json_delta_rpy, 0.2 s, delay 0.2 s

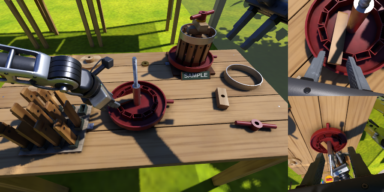R 457 -280 289, -12 51 -85, -97 -22 0, 46. L 432 89 88, 34 -31 -89, -83 -54 -13, 42. Base. Head -3 49. Camera 118 -5 467, 65 -4 -76, -6 -100 0

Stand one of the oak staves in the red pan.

{"left": {"position": {"x": 1.4, "y": -1.4, "z": -3.7}}}
